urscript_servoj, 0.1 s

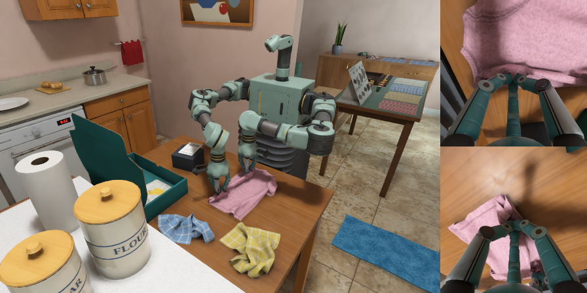R joints 97 2 -105 64 -106 95 2, 571 23 40, 0 0 -100, -87 -50 0, 0, tips 0 -4 147, 5 3 148, -10 8 147. L joints 91 22 -91 118 -124 108 91, 394 47 49, 0 0 -100, 87 49 0, 0, tips 0 7 147, 6 -6 148, -4 -3 147. Torso joints 257. Base. Camera 1210 536 710, -68 -54 -50, -61 79 -1
servoj([1.6991, 0.0366, -1.8384, 1.1241, -1.8446, 1.6654, 0.0279]) # right
rq_move(255) # right
set_thumb([0.000, -0.004, 0.147]) # right
set_index([0.005, 0.003, 0.148]) # right
set_middle([-0.010, 0.008, 0.147]) # right
servoj([1.5969, 0.3848, -1.5838, 2.0681, -2.1599, 1.8897, 1.5850]) # left
rq_move(255) # left
set_thumb([0.000, 0.007, 0.147]) # left
set_index([0.006, -0.006, 0.148]) # left
set_middle([-0.004, -0.003, 0.147]) # left
set_torso([0.257])
set_base([0.000, 0.000, 0.0000])

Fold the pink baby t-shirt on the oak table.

servoj([1.6865, 0.0269, -1.8402, 1.1125, -1.8486, 1.6559, 0.0315]) # right
rq_move(174) # right
set_thumb([0.000, 0.026, 0.124]) # right
set_index([-0.031, -0.018, 0.110]) # right
set_middle([0.027, -0.015, 0.113]) # right
servoj([1.5802, 0.3978, -1.5954, 2.0766, -2.1764, 1.8802, 1.5953]) # left
rq_move(172) # left
set_thumb([0.000, -0.024, 0.124]) # left
set_index([-0.030, 0.017, 0.110]) # left
set_middle([0.030, 0.017, 0.111]) # left
